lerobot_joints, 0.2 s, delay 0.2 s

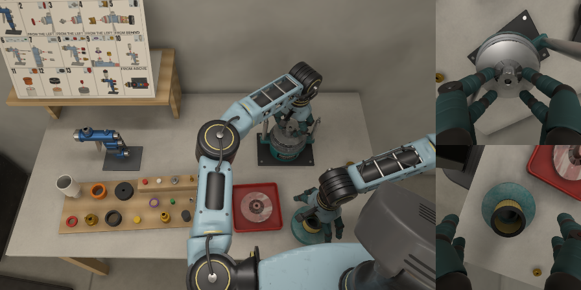R joints 101 23 -109 130 88 -73 76, 280 -34 105, 0 0 -100, 87 50 0, 112, tips 18 -73 127, 19 72 128, -19 72 128, -19 -72 128. L joints 94 6 -99 58 -82 84 105, 559 18 143, 0 0 -100, 58 81 0, 34, tips 19 25 131, 19 -25 131, -19 -24 131, -19 25 131. Torso joints 651. Base. Camera -10 200 1032, 49 5 -87, 2 -100 -4
{"right_j1.pos": 100.6, "right_j2.pos": 23.0, "right_j3.pos": -108.8, "right_j4.pos": 130.5, "right_j5.pos": 87.9, "right_j6.pos": -73.0, "right_j7.pos": 76.3, "right_grip.pos": 100, "right_thumb_x.pos": 18.4, "right_thumb_y.pos": -72.6, "right_thumb_z.pos": 127.2, "right_index_x.pos": 18.6, "right_index_y.pos": 72.0, "right_index_z.pos": 127.6, "right_middle_x.pos": -18.6, "right_middle_y.pos": 71.8, "right_middle_z.pos": 127.5, "right_ring_x.pos": -18.6, "right_ring_y.pos": -72.5, "right_ring_z.pos": 127.6, "left_j1.pos": 93.6, "left_j2.pos": 6.1, "left_j3.pos": -99.4, "left_j4.pos": 58.0, "left_j5.pos": -82.0, "left_j6.pos": 84.1, "left_j7.pos": 105.5, "left_grip.pos": 31, "left_thumb_x.pos": 18.9, "left_thumb_y.pos": 25.1, "left_thumb_z.pos": 130.8, "left_index_x.pos": 18.6, "left_index_y.pos": -25.4, "left_index_z.pos": 130.7, "left_middle_x.pos": -18.6, "left_middle_y.pos": -24.2, "left_middle_z.pos": 130.6, "left_ring_x.pos": -18.6, "left_ring_y.pos": 24.5, "left_ring_z.pos": 131.0, "t1.pos": 650.8, "forward.pos": 0.0, "left.pos": 0.0, "turn_left.pos": 0.0}

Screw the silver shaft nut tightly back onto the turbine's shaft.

{"right_j1.pos": 100.6, "right_j2.pos": 23.0, "right_j3.pos": -108.8, "right_j4.pos": 130.5, "right_j5.pos": 87.9, "right_j6.pos": -73.0, "right_j7.pos": 76.3, "right_grip.pos": 100, "right_thumb_x.pos": 18.3, "right_thumb_y.pos": -73.4, "right_thumb_z.pos": 126.8, "right_index_x.pos": 18.6, "right_index_y.pos": 72.6, "right_index_z.pos": 126.9, "right_middle_x.pos": -18.6, "right_middle_y.pos": 71.8, "right_middle_z.pos": 127.5, "right_ring_x.pos": -18.6, "right_ring_y.pos": -72.3, "right_ring_z.pos": 127.7, "left_j1.pos": 94.4, "left_j2.pos": 6.4, "left_j3.pos": -101.1, "left_j4.pos": 55.7, "left_j5.pos": -80.3, "left_j6.pos": 83.5, "left_j7.pos": 162.6, "left_grip.pos": 23, "left_thumb_x.pos": 18.9, "left_thumb_y.pos": 20.1, "left_thumb_z.pos": 130.8, "left_index_x.pos": 18.6, "left_index_y.pos": -20.9, "left_index_z.pos": 130.7, "left_middle_x.pos": -18.6, "left_middle_y.pos": -20.2, "left_middle_z.pos": 130.6, "left_ring_x.pos": -18.6, "left_ring_y.pos": 20.0, "left_ring_z.pos": 131.0, "t1.pos": 650.9, "forward.pos": 0.0, "left.pos": 0.0, "turn_left.pos": 0.0}
